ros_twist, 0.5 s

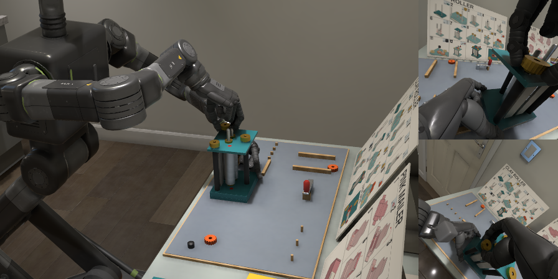R 454 49 168, 0 0 -100, 97 25 0, 17, tips 14 31 124, 24 64 125, 6 62 125, -10 41 57, -21 40 52. L 487 56 27, 2 -77 -64, -100 -2 -1, 68, tips 16 8 124, 16 -104 124, 6 -45 63, -10 -43 56, -22 -42 51. Base. Camera 895 -1253 821, -31 84 -45, 94 32 -6

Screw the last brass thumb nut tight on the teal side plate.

right_twist: {linear: {x: 0.001, y: 0.000, z: 0.000}, angular: {x: 0.00, y: 0.01, z: 0.43}}
right_gripper: {position: 0.022}
right_thumb: {thumb_x: -0.006, thumb_y: -0.031, thumb_z: 0.007}
right_index: {index_x: 0.003, index_y: 0.020, index_z: 0.004}
right_middle: {middle_x: -0.001, middle_y: 0.015, middle_z: 0.004}
right_ring: {ring_x: 0.000, ring_y: 0.000, ring_z: 0.000}
right_little: {little_x: -0.001, little_y: -0.002, little_z: 0.002}
left_twist: {linear: {x: 0.000, y: 0.001, z: 0.000}, angular: {x: 0.00, y: 0.00, z: 0.00}}
left_gripper: {position: 0.052}
left_thumb: {thumb_x: 0.000, thumb_y: 0.000, thumb_z: 0.000}
left_index: {index_x: 0.000, index_y: 0.000, index_z: 0.000}
left_middle: {middle_x: 0.000, middle_y: 0.000, middle_z: 0.000}
left_ring: {ring_x: 0.000, ring_y: 0.000, ring_z: 0.000}
left_little: {little_x: 0.000, little_y: 0.000, little_z: 0.000}
cmd_vel: {linear: {x: 0.000, y: 0.000}, angular: {z: 0.000}}
